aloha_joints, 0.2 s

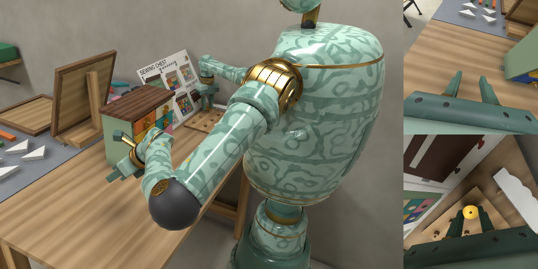R joints 51 17 4 41 50 -119 -130, 541 -406 44, -10 5 -99, -42 -91 0, 32. L joints 13 67 -40 129 32 -72 -91, 435 329 125, 71 6 -70, 8 -100 0, 41. Torso joints 416. Base. Camera -162 887 716, 43 -76 -49, -86 -51 5
[0.232, 1.172, -0.695, 2.244, 0.559, -1.256, -1.590, 0.37, 0.898, 0.299, 0.065, 0.720, 0.876, -2.079, -2.264, 0.30, 0.416, 0.000, 0.000, 0.000]

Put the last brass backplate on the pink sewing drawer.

[0.231, 1.173, -0.694, 2.245, 0.558, -1.255, -1.589, 0.37, 0.788, 0.275, 0.110, 0.976, 0.919, -2.181, -2.207, 0.00, 0.415, 0.000, 0.000, 0.000]
